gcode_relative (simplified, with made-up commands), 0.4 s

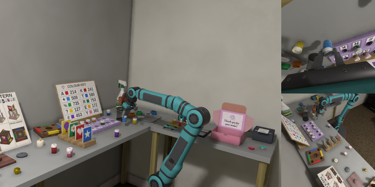R 455 48 1040, 41 5 -91, -11 99 0, 33. Camera -1062 1256 1609, 73 -65 -19, -66 -75 7

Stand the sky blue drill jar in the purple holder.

G91 G1 X71.0 Y41.4 Z24.8 A-0.1 B-0.2 C3.2 S28.6
